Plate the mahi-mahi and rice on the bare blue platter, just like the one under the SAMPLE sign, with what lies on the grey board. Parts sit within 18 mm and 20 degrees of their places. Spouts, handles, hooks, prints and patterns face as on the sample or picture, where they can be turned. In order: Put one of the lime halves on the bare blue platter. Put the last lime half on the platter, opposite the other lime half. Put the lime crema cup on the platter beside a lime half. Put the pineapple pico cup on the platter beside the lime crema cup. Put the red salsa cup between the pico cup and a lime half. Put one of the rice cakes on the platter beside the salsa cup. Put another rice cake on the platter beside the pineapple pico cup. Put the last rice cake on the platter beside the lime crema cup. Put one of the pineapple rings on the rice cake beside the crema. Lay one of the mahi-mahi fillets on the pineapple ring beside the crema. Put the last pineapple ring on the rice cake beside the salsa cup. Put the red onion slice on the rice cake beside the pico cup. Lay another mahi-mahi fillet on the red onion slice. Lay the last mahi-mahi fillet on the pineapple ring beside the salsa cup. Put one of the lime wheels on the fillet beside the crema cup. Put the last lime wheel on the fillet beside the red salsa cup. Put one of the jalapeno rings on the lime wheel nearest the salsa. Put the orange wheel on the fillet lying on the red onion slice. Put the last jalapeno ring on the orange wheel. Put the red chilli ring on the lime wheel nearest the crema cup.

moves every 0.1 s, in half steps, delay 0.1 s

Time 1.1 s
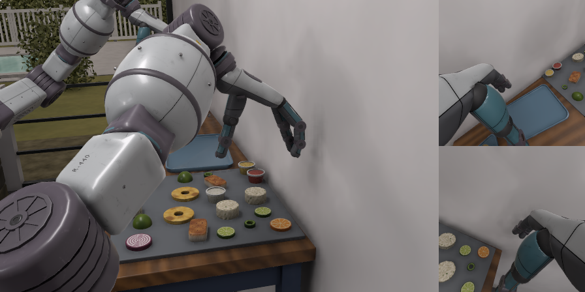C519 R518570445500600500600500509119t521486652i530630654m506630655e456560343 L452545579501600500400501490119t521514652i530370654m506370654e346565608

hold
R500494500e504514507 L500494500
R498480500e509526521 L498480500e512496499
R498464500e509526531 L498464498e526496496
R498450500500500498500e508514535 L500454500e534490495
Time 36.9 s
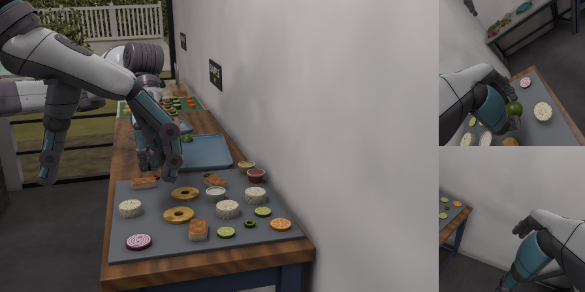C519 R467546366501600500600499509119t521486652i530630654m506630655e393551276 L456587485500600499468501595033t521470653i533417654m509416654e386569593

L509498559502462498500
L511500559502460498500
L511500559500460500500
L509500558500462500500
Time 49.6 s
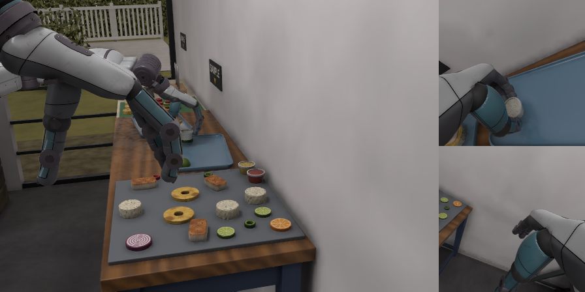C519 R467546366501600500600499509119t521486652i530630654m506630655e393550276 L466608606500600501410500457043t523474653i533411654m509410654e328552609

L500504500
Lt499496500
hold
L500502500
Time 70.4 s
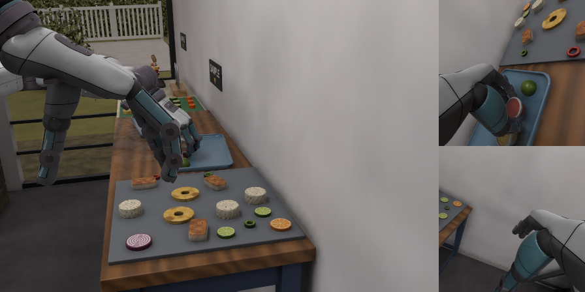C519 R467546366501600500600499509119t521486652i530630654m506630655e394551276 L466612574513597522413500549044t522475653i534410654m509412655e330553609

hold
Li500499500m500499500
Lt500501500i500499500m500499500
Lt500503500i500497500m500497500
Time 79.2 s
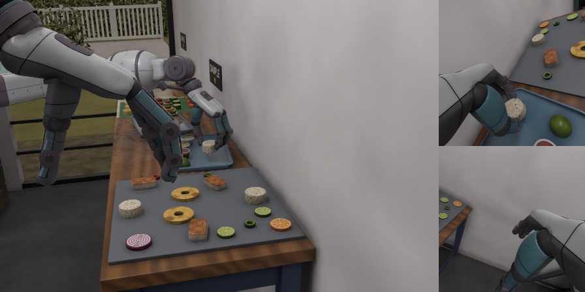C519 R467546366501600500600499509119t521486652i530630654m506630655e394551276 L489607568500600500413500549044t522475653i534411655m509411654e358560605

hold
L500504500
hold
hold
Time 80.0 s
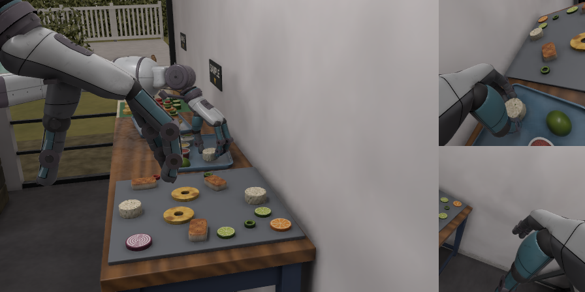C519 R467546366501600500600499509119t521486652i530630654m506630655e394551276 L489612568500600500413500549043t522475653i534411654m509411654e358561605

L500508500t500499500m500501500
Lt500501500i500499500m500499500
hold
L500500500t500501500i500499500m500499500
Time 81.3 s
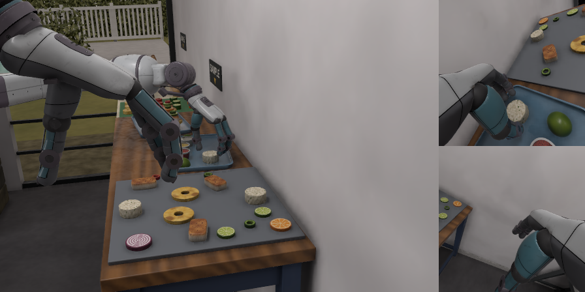C519 R467546366501600500600499509119t521486652i530630654m506630655e394551276 L489608568500600500413500549065t521485653i534400654m509400654e358560605

L482416465e498474502
Re495496497 L470420439500502500500
L457438415500502500500e490486502
L448462401500504500500e488496503
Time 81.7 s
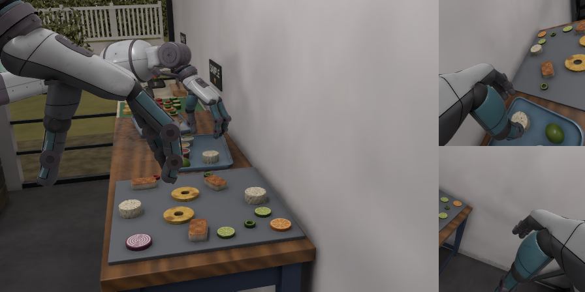C519 R467547366501600500600499509119t521486652i530630654m506630655e394551276 L486592560500600500413500550066t521485653i534399654m509399654e357555606

L442490394e490500502
L443496392498502500500e492496502
L443500390498504500500e498496500
L443500392
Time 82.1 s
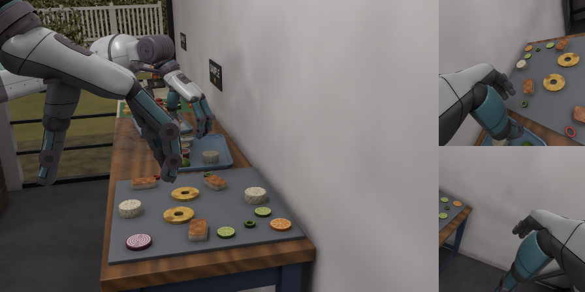C519 R467546366501600500600499509119t521486652i530630654m506630655e393551276 L474587538501600500414501552066t521486653i534399654m509399654e355554606

L443500392498504500500
L443502390
L443500390498504502500
L443498392
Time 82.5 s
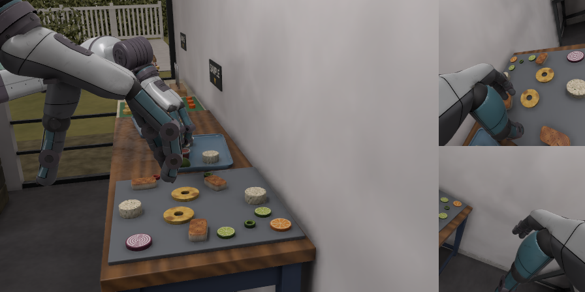C519 R467546366501600500600499509119t521486652i530630654m506630655e393550276 L462587515501600500416501554066t521486653i534399654m509399654e358554605

L443506392500504500500e550498485
L444518394e555500482
L451534406498502500500e551512483
L461554427e543524482
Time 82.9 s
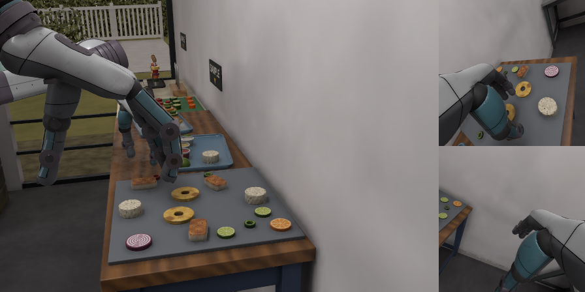C519 R467546366501600500600499509119t521486652i530630654m506630655e393550276 L450588492501600501417501555066t521486653i534399654m509399654e368555602

L475566450498502500500e530526485
L486566474
L494554489
L495538497
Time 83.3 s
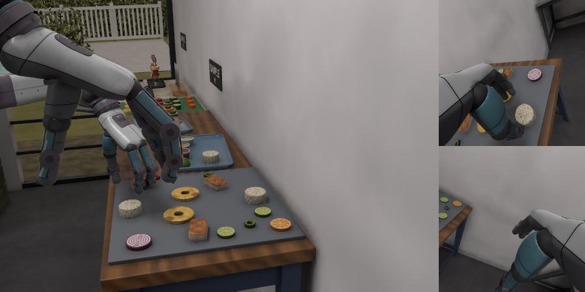C519 R467546366501600500600499509119t521486652i530630654m506630655e393551276 L444601480501600500417501556066t521486653i534399654m509399654e375560600

L498522498
L500510500
hold
hold
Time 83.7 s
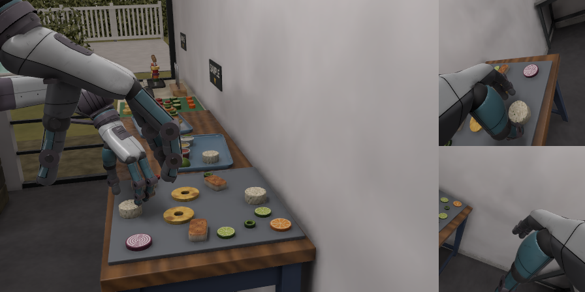C519 R467546366501600500600499509119t521486652i530630654m506630655e393551276 L443607479501600500417501556066t521486653i534399654m509399654e375563600

hold
L502510498
L505520495
L505528497
L502528500t500496500i500502500m500502500
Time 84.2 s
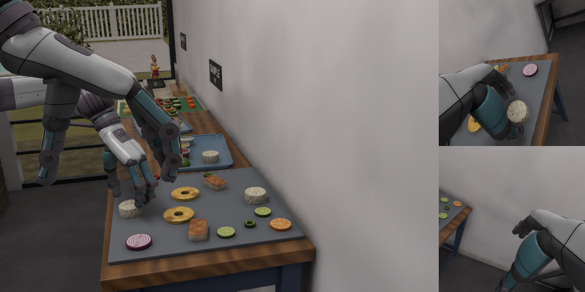C519 R467546366501600500600499509119t521486652i530630654m506630655e393551276 L444609479501600500417501556066t521486653i534399654m509399654e375564599

L500522500t500498500i500501500m499500500
L498514498t500495500i500502500m500501500
Lt500499500m500501500
Lm500501500
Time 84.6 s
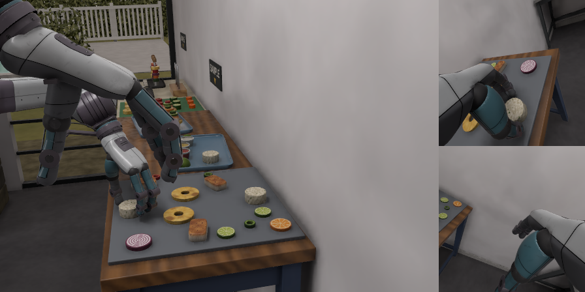C519 R467546366501600500600499509119t521486652i530630654m506630655e393551276 L444613479500600499417501556062t521483653i534400654m509400654e375566599

Lt500497500i500502500m500502500
Lt500499500i500501500m500501500
Lt500496500i500504500m500504500
Lt500496500i500507500m500507500
Li500510500m500506500
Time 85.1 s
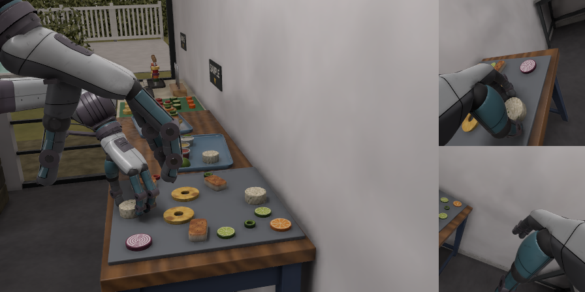C519 R467546366501600500600499509119t521486652i530630654m506630655e393551276 L444614479501600500417501556055t522479653i534404654m509404654e375566599

Lt500497500i500505500m500505500
Lt500501500i500499500m500505500
Lt500497500i499500500m500501500
Lm500499500
L500496500t500495500i500503500m500500499
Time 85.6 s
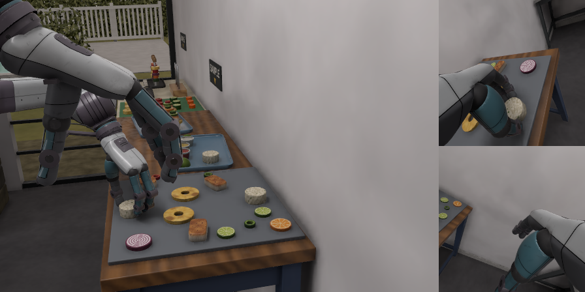C519 R467546366501600500600499509119t521486652i530630654m506630655e393551276 L444614479501600500417501556049t521478653i534408655m509409655e375566599

L500490500
L500480500m500503500
L500470500
L500462500m500502500
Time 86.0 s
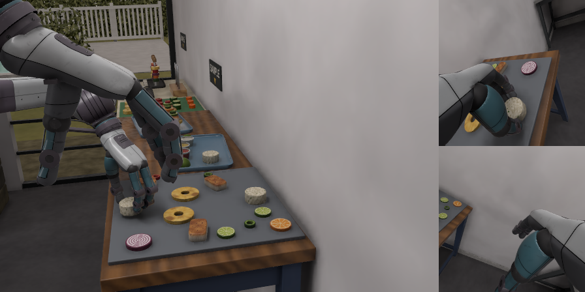C519 R467546366501600500600499509119t521486652i530630654m506630655e393551276 L444611479501600500417501556048t521477654i534409655m509409654e375565599

L500460500e506476499
L500470500
L502486500
Lt501495499i499503499m500502499
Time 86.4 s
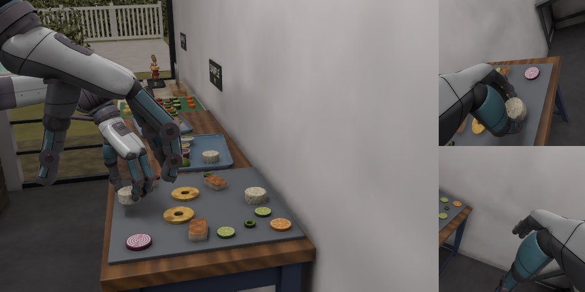C519 R467546366501600500600499509119t521486652i530630654m506630655e393550276 L444604479501600500417501556047t521477654i534409655m509409655e376561599

hold
hold
L500486502
L501470504
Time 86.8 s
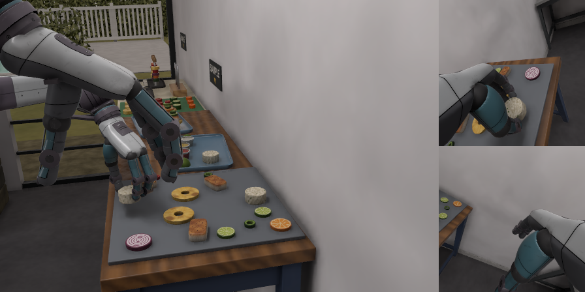C519 R467546366501600500600499509119t521486652i530630654m506630655e393551276 L444603479501600499417501556046t522476653i533410654m509410654e376561599

L505454511
L509446523
L519442547500500502500
L526448572
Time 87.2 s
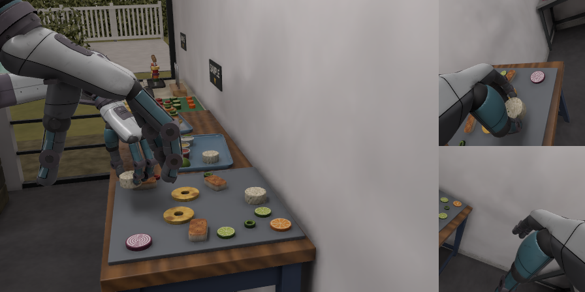C519 R467546366501600500600499509119t521486652i530630654m506630655e393550276 L445593482501600500417501556045t522476653i533410654m509410654e375558600

L535464595
L542482607e427484524
L544494615
L546498615
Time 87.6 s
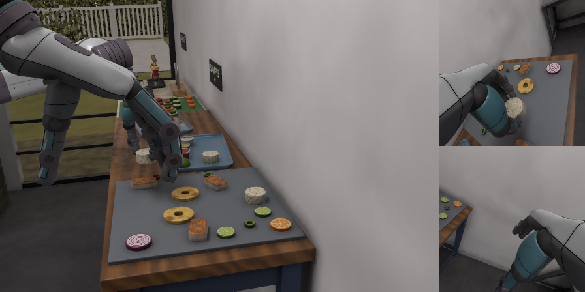C519 R467546366501600500600499509119t521486652i530630654m506630655e393551276 L453587503500600499417501556045t522475653i533410654m509410654e362554604

L545500613
L545500613
L544500615
L544502615
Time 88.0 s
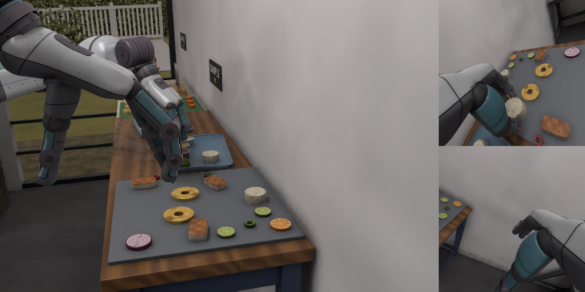C519 R467546366501600500600499509119t521486652i530630654m506630655e393551276 L463587527500600499417501556044t522475653i533410654m509410654e352554607

L544502615
L543500613e494494501
L543500613
L545498613t499497500i500502500m500501500
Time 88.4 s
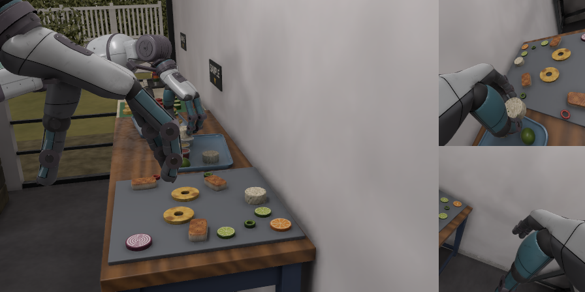C519 R467546366501600500600499509119t521486652i530630654m506630655e393551276 L472587552500600499417500556044t522475653i533410654m509410654e348554607

L545502613
L545508611
L542526607
L538546598502500500500e523510495
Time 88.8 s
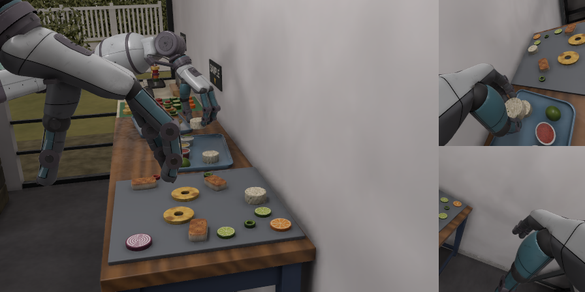C519 R467546366501600500600499509119t521486652i530630654m506630655e393551276 L481588576500600499417501556044t521475653i533410654m509410654e352555607

L528566574e518510496
L519574547e512512497
L507572523
L502560508
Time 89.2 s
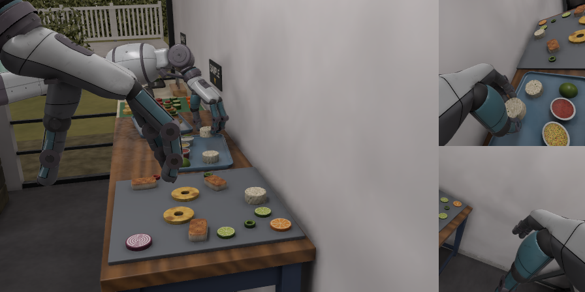C519 R467546366501600500600499509119t521486652i530630654m506630655e393551276 L487602591500600499417500556044t521475653i533411654m509410654e356557606

L500542502
L500526500
L500512500
L500504498
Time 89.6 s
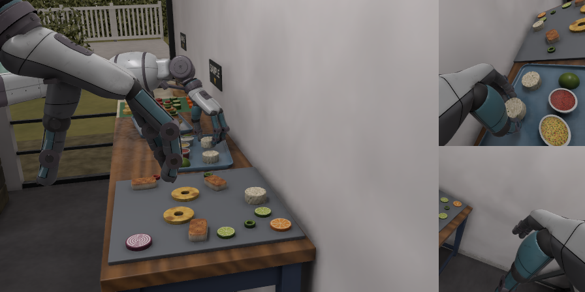C519 R467546366501600500600499509119t521486652i530630654m506630655e393551276 L487610591500600500417500556044t521475653i533411654m509410654e356560606

Lt501497499i500502500m500502500
hold
L500500500
L500508500
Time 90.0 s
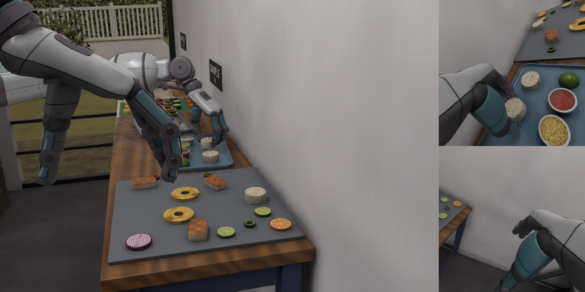C519 R467546366501600500600499509119t521486652i530630654m506630655e393551276 L487610591500600500417500556044t521475653i533411654m509411654e356560606

L500516500
L500518500
L500514500t501498500m500501500
Lt500499500i500501500
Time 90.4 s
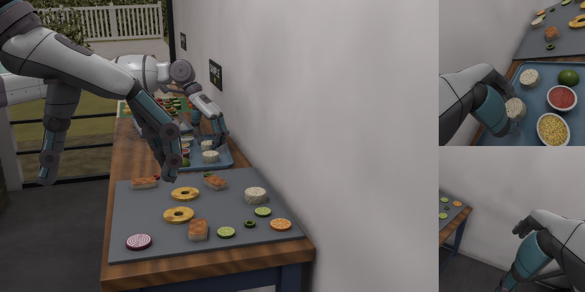C519 R467546366501600500600499509119t521486652i530630654m506630655e393551276 L487613591500600500417500556043t521475653i533411654m509411654e356560606

L500502500t500501500i500499500m500499500
hold
Lt500501500i500499500m500498500
Lt500501500i500498500
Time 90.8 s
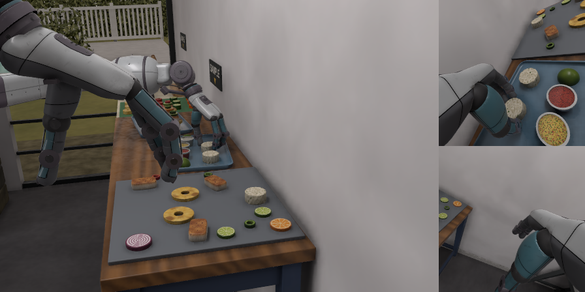C519 R467546366501600500600499509119t521486652i530630654m506630655e393551276 L487614591500600500417500556046t521476653i534410655m509410654e356561606

Lt500503500i500497500m500497500
Lt500501500m500497500
L500496500t500503500i500497500m500496500
L500490500t500506500i500494500m500494500
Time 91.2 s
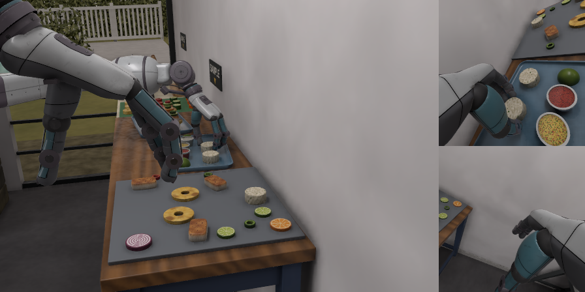C519 R467546366501600500600499509119t521486652i530630654m506630655e393551276 L487614591500600500417500556051t521478653i534407655m509407654e356561606

L500478500t500508500i500492500m500493500
L500466500t500505500
L500452498500496500500m500497500
L501442494500488500500
